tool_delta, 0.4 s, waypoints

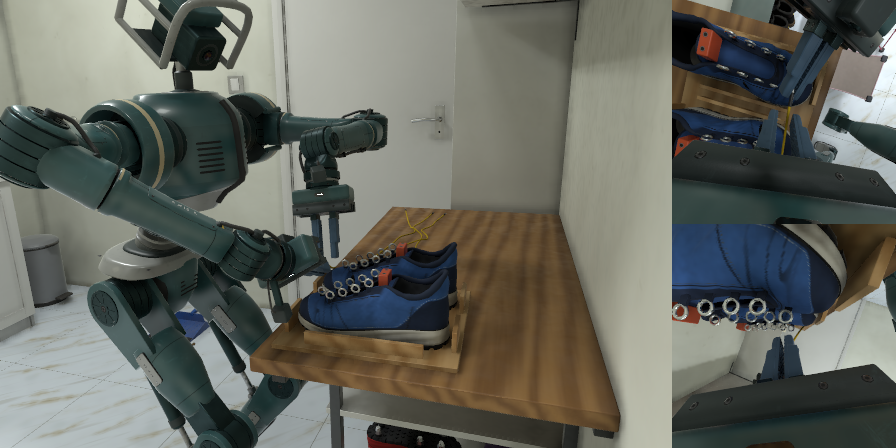R -36 323 871, 50 40 77, -81 53 25, 4. L -25 308 916, 5 93 -38, -96 14 23, 18. Base. Camera 435, -1 27 96, 100 3 0

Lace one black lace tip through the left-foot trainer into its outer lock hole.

R500500500500500500497 L512503506500500500501 B500500500
